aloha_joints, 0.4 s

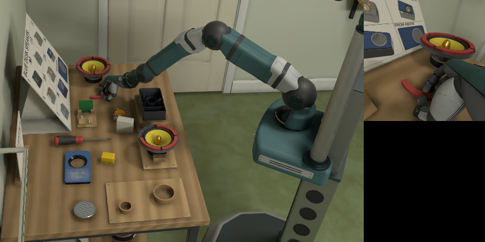R joints 2 64 77 -9 47, 800 7 -10, 34 43 -84, 79 -61 0, 1, tips 18 35 106, 19 57 107, 6 45 66. Torso joints 613. Base. Camera -5 1464 1278, 23 -73 -64, -92 -38 10
[0.037, 1.109, 1.348, -0.153, 0.821, 0.01, 0.018, 0.035, 0.106, 0.019, 0.057, 0.107, 0.006, 0.045, 0.066, 0.613, 0.000, 0.000, 0.000]

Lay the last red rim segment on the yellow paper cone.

[-0.008, 1.143, 1.318, -0.224, 0.942, 0.00, 0.018, 0.037, 0.106, 0.019, 0.055, 0.106, 0.006, 0.045, 0.066, 0.613, 0.000, 0.000, 0.000]
